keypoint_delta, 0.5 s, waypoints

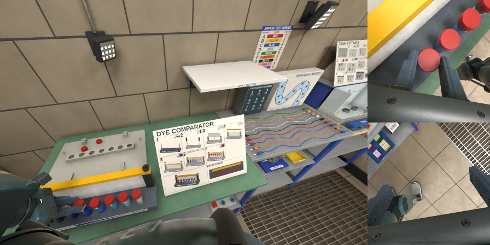R 400 574 -15, 8 94 32, 96 1 -28, 110. L -367 507 168, 37 85 38, 73 -1 -68, 31. Base. Head 15 40. Camera 1438, 0 64 76, 100 0 0

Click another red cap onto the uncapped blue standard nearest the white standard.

R500500500 L499520499478500522523499480 B500500500
